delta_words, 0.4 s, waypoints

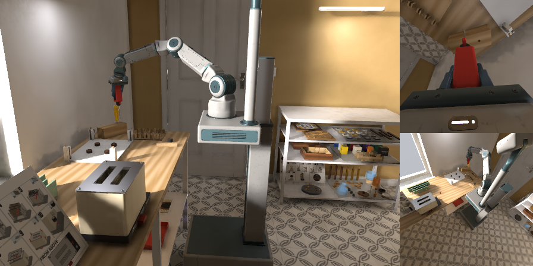R -521 341 1973, -23 94 23, -72 0 -69, 42. Base. Camera 623, 0 29 96, 100 -1 0

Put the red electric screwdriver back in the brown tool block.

R left 82 down 30 near 6 tipaway 3 ccw 9 tipleft 4 close 10 B500500500
